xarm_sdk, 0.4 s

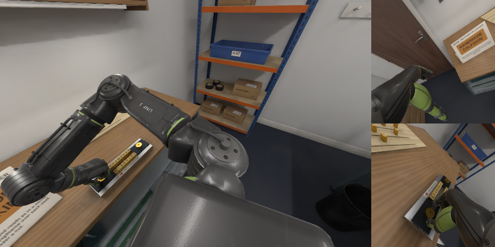R 435 -168 47, 0 0 -100, -4 -100 0, 12, tips 15 28 124, 15 65 125, 6 45 62, -10 43 56, -22 42 51. L 350 353 344, 0 0 -100, -100 0 0, 96, tips 15 12 123, 21 -106 124, 4 -106 125, -13 -107 122, -28 -104 102. Base. Head -70 42. Camera 50 -76 537, 25 -70 -67, -94 -34 0
right.set_servo_cartesian([434.5, -168.4, 46.9, 179.8, 0.0, -2.5])
right.set_gripper_position(108)
right.move_thumb(15.0, 27.9, 124.0)
right.move_index(15.4, 65.5, 125.2)
right.move_middle(6.3, 44.8, 62.5)
right.move_ring(-10.1, 42.6, 55.8)
right.move_little(-21.9, 41.5, 50.5)
left.set_servo_cartesian([349.8, 352.9, 343.9, 179.9, -0.1, -90.0])
left.set_gripper_position(850)
left.move_thumb(15.1, 12.0, 123.1)
left.move_index(21.1, -105.7, 124.2)
left.move_middle(4.0, -106.2, 125.3)
left.move_ring(-12.5, -106.9, 121.5)
left.move_little(-28.1, -104.4, 102.2)
base.move(0.0, 0.0, 0.0)
head.move(-70.0, 42.3)

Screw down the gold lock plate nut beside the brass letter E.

right.set_servo_cartesian([438.8, -168.5, 48.2, 180.3, -0.3, 14.7])
right.set_gripper_position(138)
right.move_thumb(15.1, 24.8, 124.0)
right.move_index(15.8, 68.3, 125.3)
right.move_middle(6.3, 44.9, 62.5)
right.move_ring(-10.6, 42.1, 56.4)
right.move_little(-21.5, 41.5, 50.4)
